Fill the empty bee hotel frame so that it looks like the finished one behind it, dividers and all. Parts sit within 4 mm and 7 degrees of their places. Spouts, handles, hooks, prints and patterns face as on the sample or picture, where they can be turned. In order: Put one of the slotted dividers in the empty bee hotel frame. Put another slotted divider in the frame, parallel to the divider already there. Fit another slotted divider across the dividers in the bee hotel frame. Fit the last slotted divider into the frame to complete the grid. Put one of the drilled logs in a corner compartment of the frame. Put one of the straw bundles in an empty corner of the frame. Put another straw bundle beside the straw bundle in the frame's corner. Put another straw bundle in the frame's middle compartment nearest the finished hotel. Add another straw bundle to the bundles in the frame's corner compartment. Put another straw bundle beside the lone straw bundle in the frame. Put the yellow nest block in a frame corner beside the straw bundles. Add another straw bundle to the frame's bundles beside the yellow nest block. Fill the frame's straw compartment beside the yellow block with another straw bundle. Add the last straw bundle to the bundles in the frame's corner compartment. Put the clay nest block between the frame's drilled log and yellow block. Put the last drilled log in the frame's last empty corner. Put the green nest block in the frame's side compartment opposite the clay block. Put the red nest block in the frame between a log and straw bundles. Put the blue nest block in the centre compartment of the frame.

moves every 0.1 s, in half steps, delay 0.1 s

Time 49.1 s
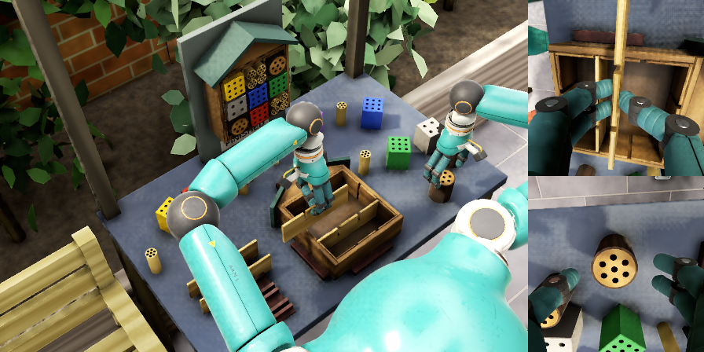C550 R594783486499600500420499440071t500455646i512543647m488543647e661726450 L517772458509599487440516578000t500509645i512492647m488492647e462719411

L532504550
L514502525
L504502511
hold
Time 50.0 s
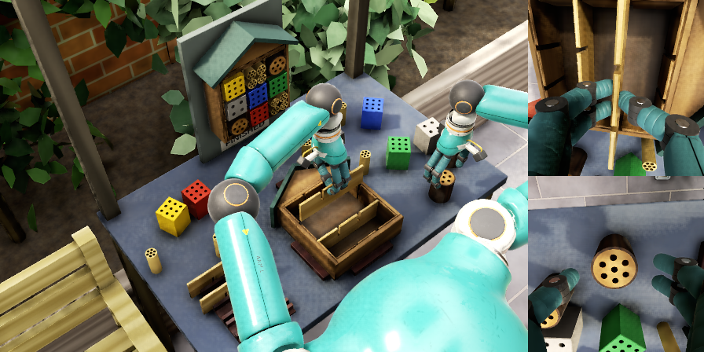C550 R594783486499600500420499440071t500455646i512543647m488543647e661726450 L526773470509599488440515579000t500509645i512492647m488492647e477721417

L500510498
L500510498
L498510500
L500512500
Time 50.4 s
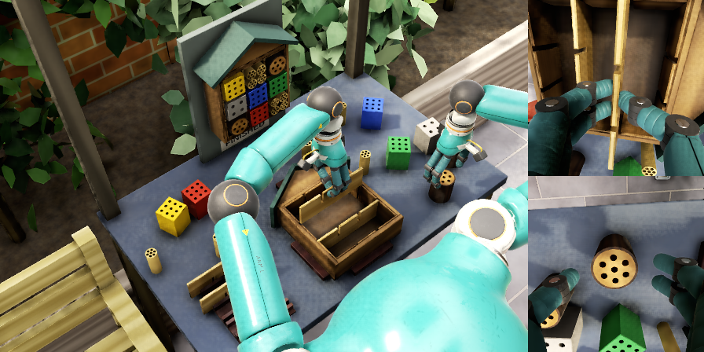C550 R594783486499600500420499440071t500455646i512543647m488543647e661726450 L526776470508599488440515578000t500509645i512492647m488492647e476722417

L500510500
hold
Lt500477487m500519490
hold
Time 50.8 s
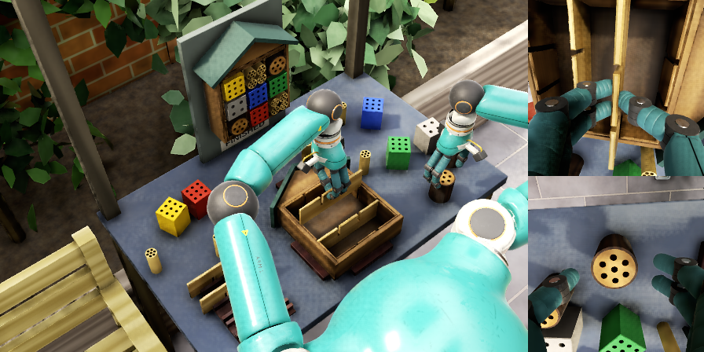C550 R594783486499600500420499440071t500455646i512543647m488543647e661726450 L526777470508599488440514578000t500509645i512492647m488492647e476723417

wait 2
L500512500
L500524500
L500536500
L500540500
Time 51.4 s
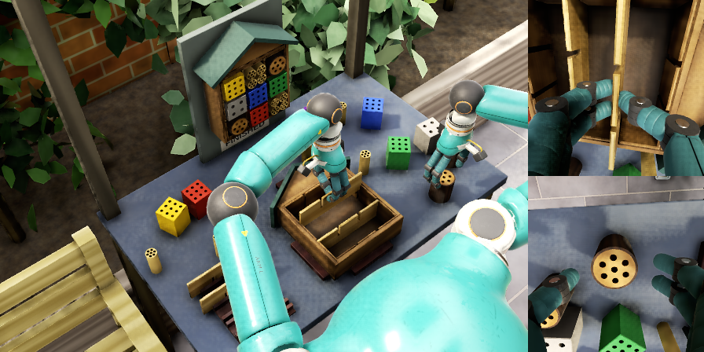C550 R594783486499600500420499440071t500455646i512543647m488543647e661726450 L526781470508599488440514578000t500509645i512492647m488492646e476724418

L500538500
L500534500500500502500
L500526498
L500516500
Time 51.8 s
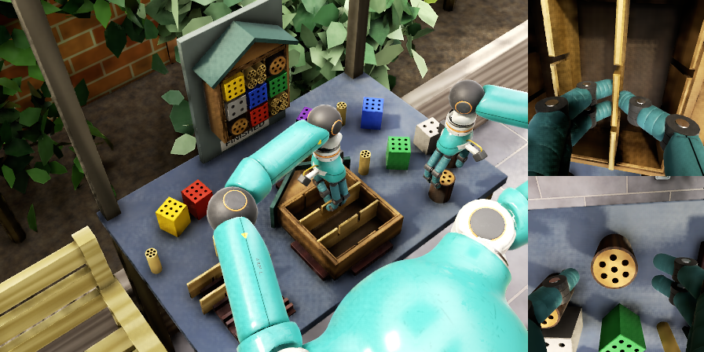C550 R594783486499600500420499440071t500455646i512543647m488543647e661726450 L525789470507599488440514578000t500509645i512492647m488492646e475728418

L500508500
hold
hold
hold
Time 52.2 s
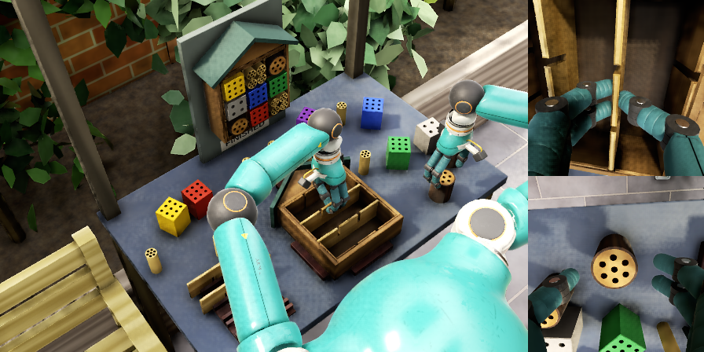C550 R594783486499600500420499440071t500455646i512543647m488543647e661726450 L526790470507599488440514578000t500509645i512492647m488492647e475730419

Lt500488495i500511496m500510496
L500498500t500499500i500501500m500501500
Lt500501500i500499500m500499500
Lt500502499i500498499m500498499
Lt500503499i500497499m500497499
Lt500508499i500491499m500492499
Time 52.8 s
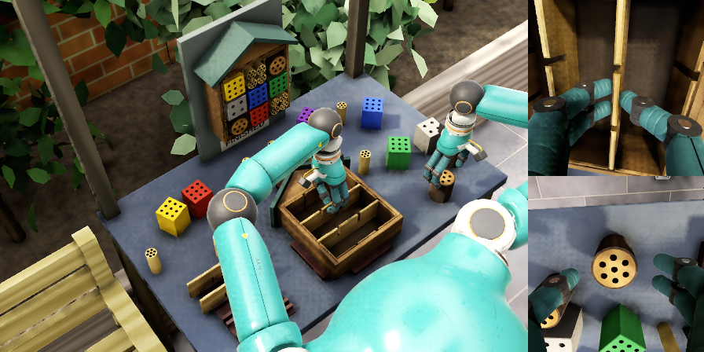C550 R594783486499600500420499440071t500455646i512543647m488543647e661726450 L526790470507599488440514578005t500512646i512490647m488489647e475729419

Lt500509500i500491500m500492500
Lt500506500
Li500497500
hold
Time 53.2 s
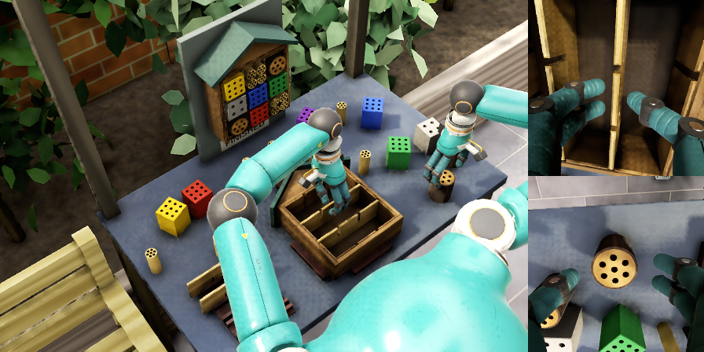C550 R594783486499600500420499440071t500455646i512543647m488543647e661726450 L526790470507599488440514578022t500520645i512481647m488481646e475729419

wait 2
L500498500
L500494500
L498486500
L492476497
L478472486
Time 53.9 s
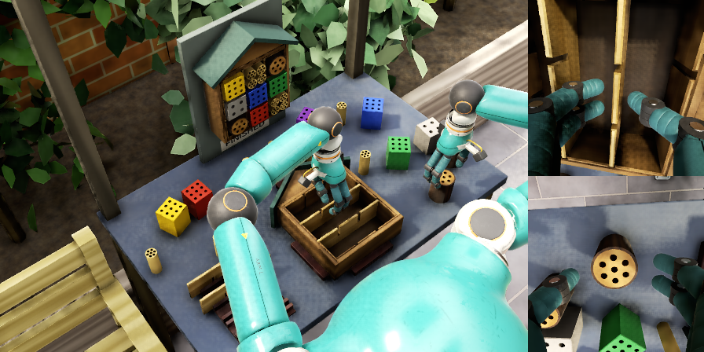C550 R594783486499600500420499440071t500455646i512543647m488543647e661726450 L525789470507599488440514578022t500520645i512481647m488481646e475729418

L456474472
L432482458
L413492447498502498500
L404498442
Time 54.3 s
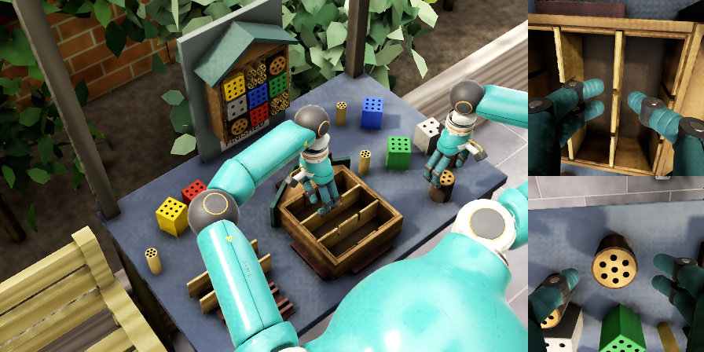C550 R594783486499600500420499440071t500455646i512543647m488543647e661726450 L516783465507599488440514578022t500520645i512481647m488481646e465725413

L403500439
L405500440
L403500439498502500500e425492425
L402500441
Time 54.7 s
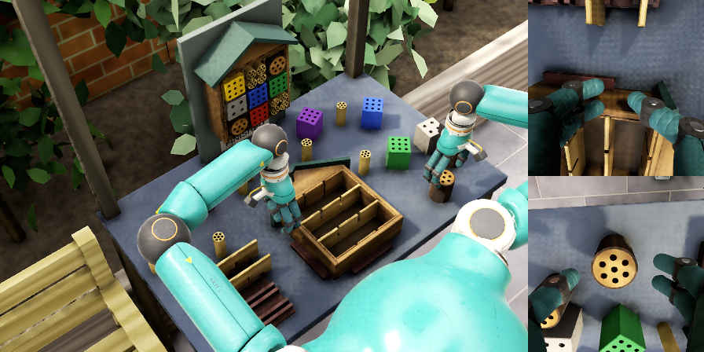C550 R594783486499600500420499440071t500455646i512543647m488543647e661726450 L495783451508599488440514579022t500520645i512481647m488481646e444724399

L402500441
L404502442498502498500
L404500442
L410500445
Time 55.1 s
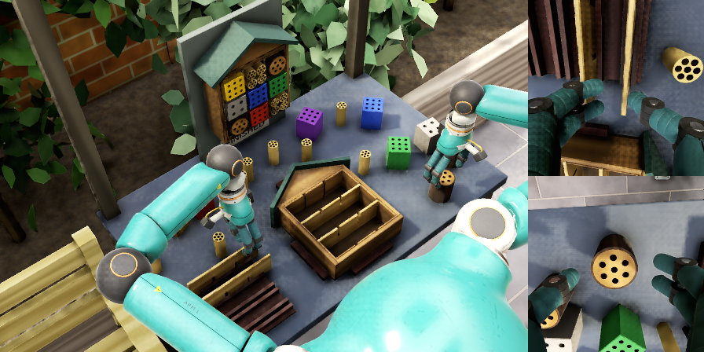C550 R594783486499600499420499440071t500455646i512543647m488543647e661726450 L473783438509599488442515580022t500520645i512481647m488481646e430724381

L425500453
L445500467
L469500481
L487498492
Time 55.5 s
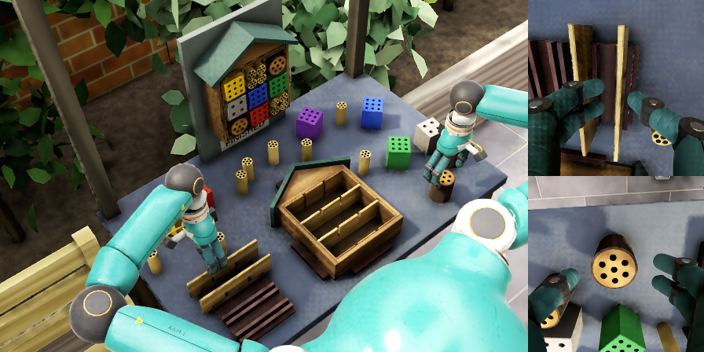C550 R594783486499600500420499440071t500455646i512543647m488543647e661726450 L456783428509599487442516580022t500520645i512481647m488481646e423725366

hold
hold
L500500502
hold
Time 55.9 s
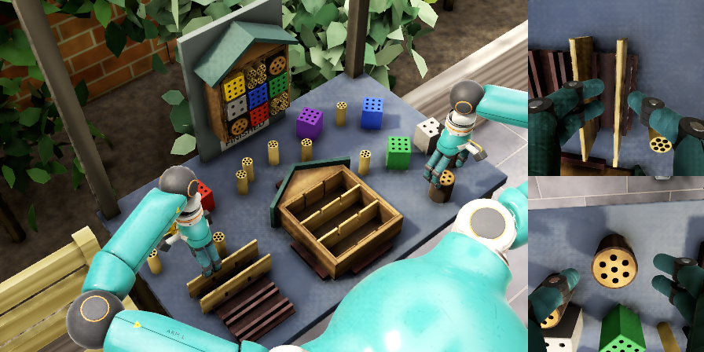C550 R594783486499600500420499440071t500455646i512543647m488543647e661726450 L455783426509599487442516580022t500520645i512481647m488481646e423725364

L511504508t500496500i500505500m500505500
L531508519
L540514527500498500500t500496500i500505500e512502536
L536522526t500496500i500505500m500505500e513500534
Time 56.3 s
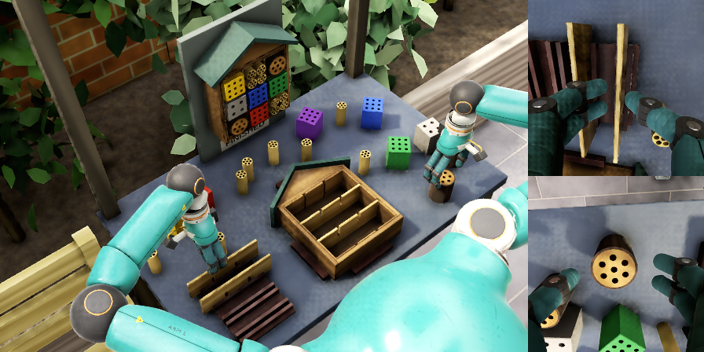C550 R594783486499600500420499440071t500455646i512543647m488543647e661726450 L459784429509599487442516580015t500517645i512484647m488485646e424726367

L526528516500498500500t500496500i500505500m500505500e508508526
L511526506t500496500i500505500m500505500
L502522500t500496500i500506500m500505500
L500510500t500496500i500506500m500505500
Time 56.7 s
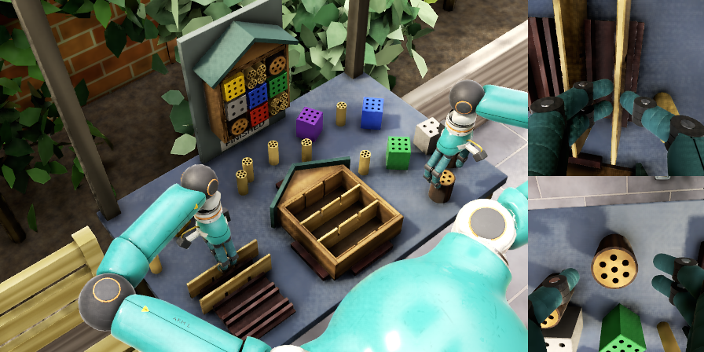C550 R594783486499600500420499440071t500455646i512543647m488543647e661726450 L463790432509599487441516579005t500512645i512490647m488490647e425727373

L500504500t500501500i500501500m500501500
Lt500492496i500507496m500506497
Lt500483491i500513493m500513493
Lt500477487i500518491m500517491
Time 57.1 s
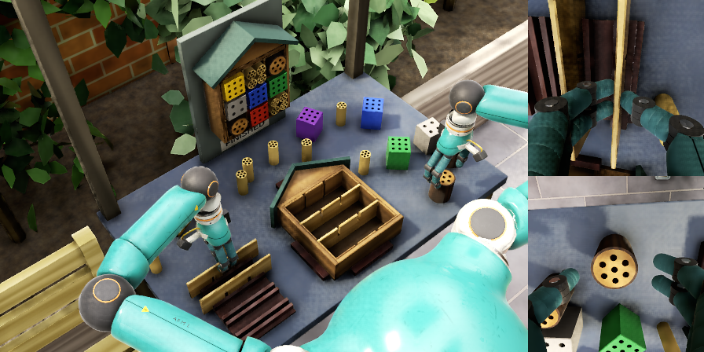C550 R594783486499600500420499440071t500455646i512543647m488543647e661726450 L463791432509599487441516579002t500511645i512492647m488492646e425728373

L500496500
L500488500
L504466503500502500500t500479489
L509438506500506500500
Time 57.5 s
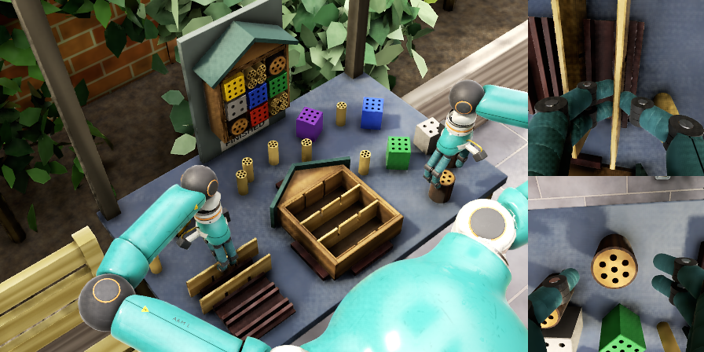C550 R594783486499600500420499440071t500455646i512543647m488543647e661726450 L463789432509599487441516579000t500510644i512493646m488493646e425727373

L528420513500520500500
L553418523500538500500
L574434532500554500500
L587462539500564500500
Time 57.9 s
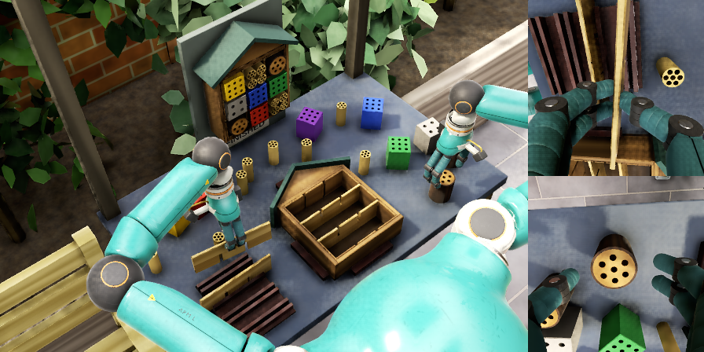C550 R594783486499600500420499440071t500455646i512543647m488543647e661726450 L472772436506599486459515590000t500510644i512493646m488493646e430721378

L592486542500568500500e562492581
L594496542500568500500e568494578
L594500542500568498500e573496573
L594500542500570498500e576502567
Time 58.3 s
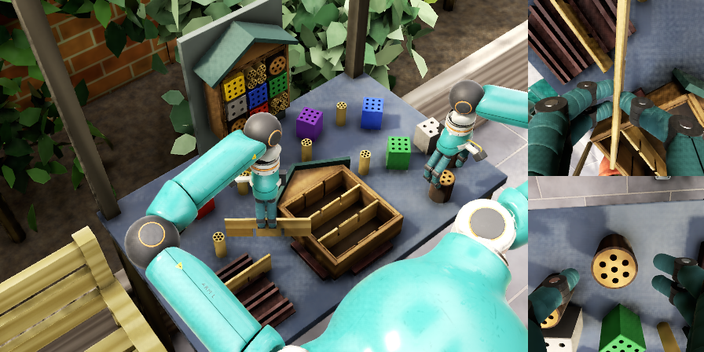C550 R594783486499600500420499440071t500455646i512543647m488543647e661726450 L492769445498599484509516598000t500510644i512493646m488493646e443718396

L595504540500570500500
L595506540502568500500e589490553
L589510537502564498500e585484540
L578512533502560498500e575498535
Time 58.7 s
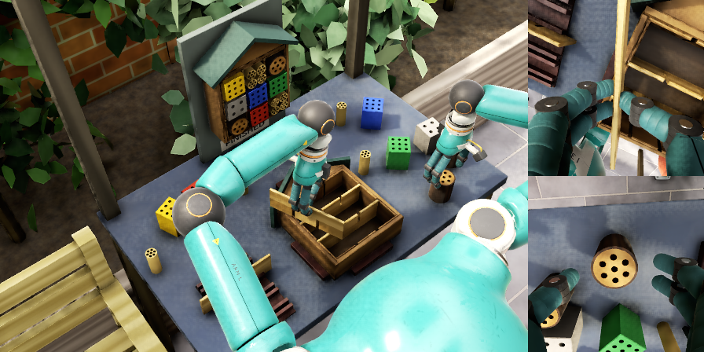C550 R594783486499600500420499440071t500455646i512543647m488543647e661726450 L513770454491599487558516580000t500510644i512493646m488493646e462718410

L559514526500546498500e557508526
L536512516500526498500
L515510507502512500500
L504506503
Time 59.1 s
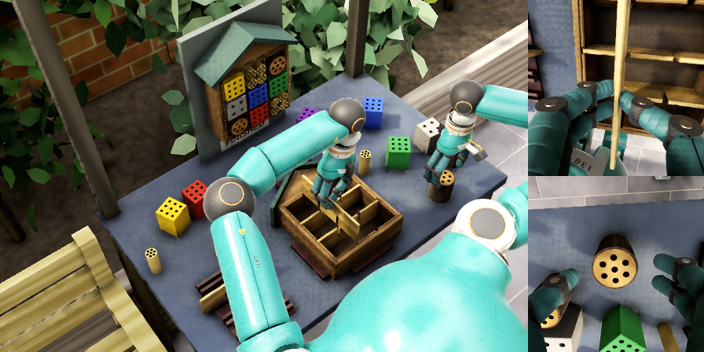C550 R594783486499600500420499440071t500455646i512543647m488543647e661726450 L524772459488599490578516560000t500510644i512493646m488493646e475718416

hold
hold
L498502498
L499504496502500498500
L501504496505500497500
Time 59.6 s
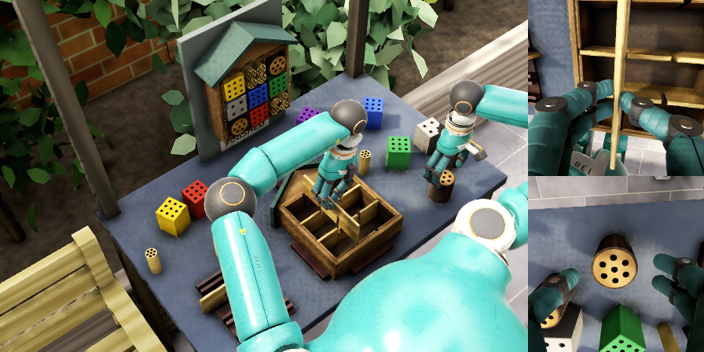C550 R594783486499600500420499440071t500455646i512543647m488543647e661726450 L524773459487599491579516559000t500510644i512493646m488493646e475718416

L500506498
L500510500
L500512500
L500512500
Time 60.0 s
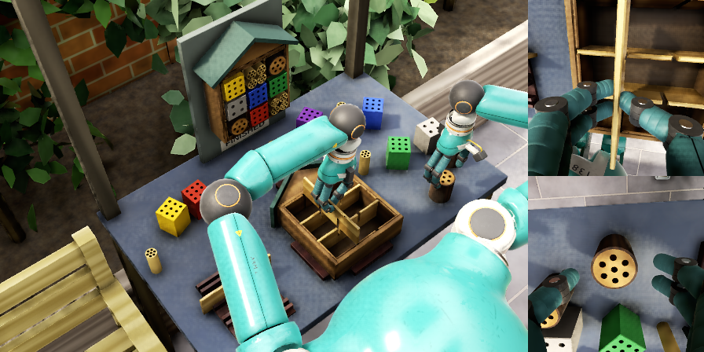C550 R594783486499600500420499440071t500455646i512543647m488543647e661726450 L524775459489599493579513560000t500510644i512493646m488493646e473719416

L500512500
L500508500
hold
hold
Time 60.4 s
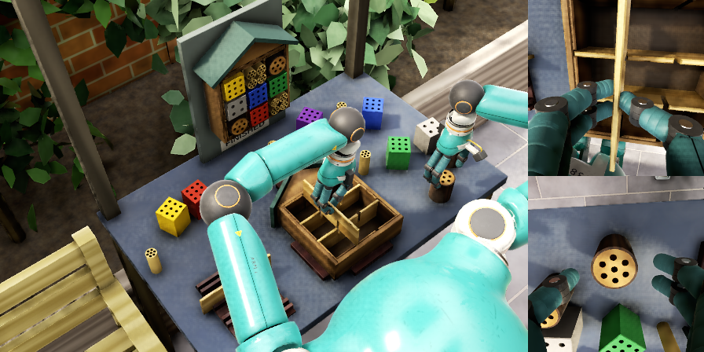C550 R594783486499600500420499440071t500455646i512543647m488543647e661726450 L524777459489599493579513560000t500510644i512493646m488493646e473720416

hold
L500500502
L497498504
hold
L500502502502498502500
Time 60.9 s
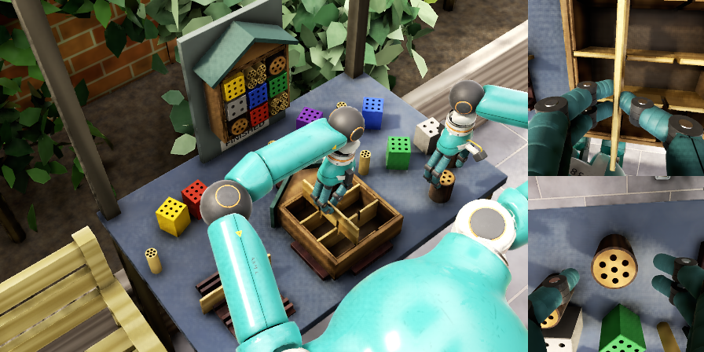C550 R594783486499600500420499440071t500455646i512543647m488543647e661726450 L524777460489599493579513560000t500510644i512493646m488493646e473720416

L500506500
L500506500502500500500
hold
L500502500
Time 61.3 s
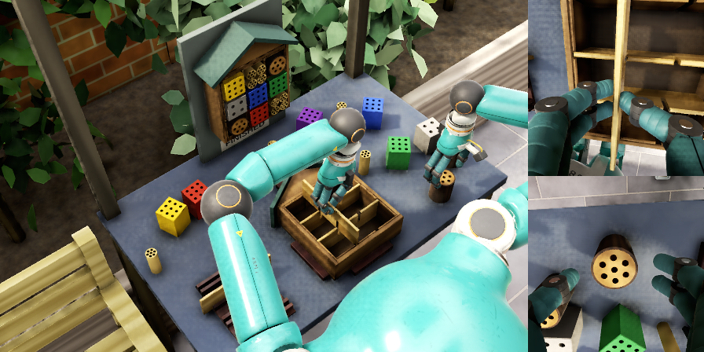C550 R594783486499600500420499440071t500455646i512543647m488543647e661726450 L524777460488599494579513560000t500510644i512493646m488493646e473720416

hold
hold
L500512500
L498526500498500498500
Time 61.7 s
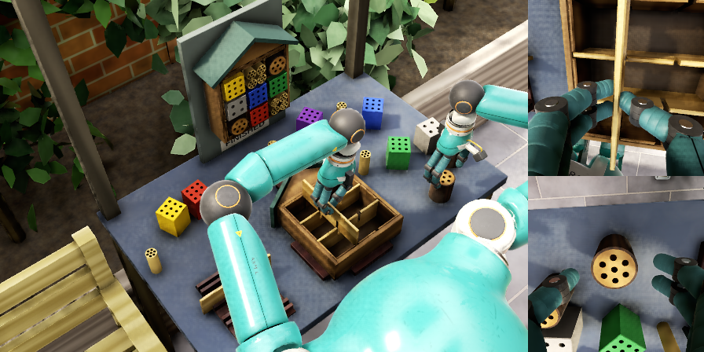C550 R594783486499600500420499440071t500455646i512543647m488543647e661726450 L524777460488599494579513560000t500510644i512493646m488493646e473720416

L498538500
L500542500
L500544500
L500538500
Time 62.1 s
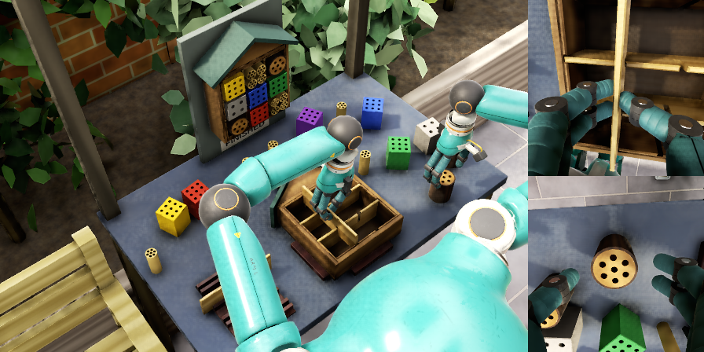C550 R594783486499600500420499440071t500455646i512543647m488543647e661726450 L524785460489599493579513560000t500510644i512493646m488493646e472725417

L500528500
L500520500
L500512500
hold
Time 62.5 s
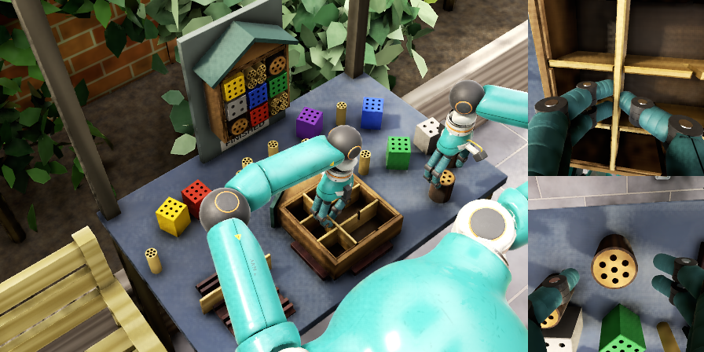C550 R594783486499600500420499440071t500455646i512543647m488543647e661726450 L524790460489599493579513560000t500510644i512493646m488493646e472728417

hold
L500500500
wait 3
Lt500482491i500515492m500514493
Lt500492497i500507497m500506497
L500502500t500501500i500499500m500499500
Lt500502500i500498500m500498500
Lt500503500i500497500m500497500
Lt500504500i500497500m500497500
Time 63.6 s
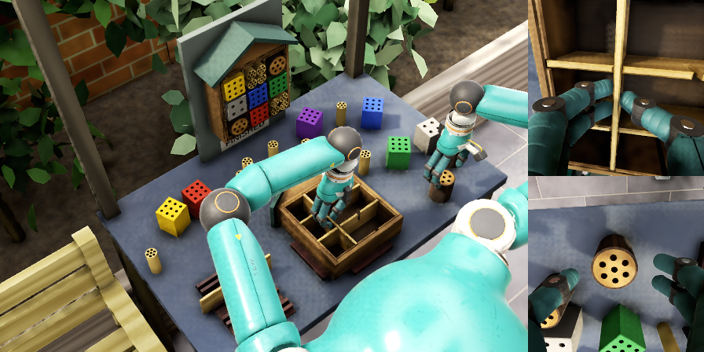C550 R594783486499600500420499440071t500455646i512543647m488543647e661726450 L524790460489599493579513560004t500512645i512490647m488490646e472728417

Lt500508500i500491500m500492500
Lt500506500m500492500
hold
Lt500501501
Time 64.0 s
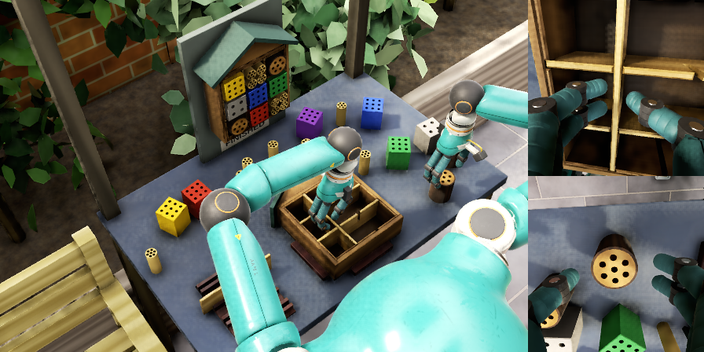C550 R594783486499600500420499440071t500455646i512543647m488543647e661726450 L524791460489599493579513560019t500519645i512483646m488483646e472728417

Lt500501501
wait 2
L500496500
L500490500
L500480500
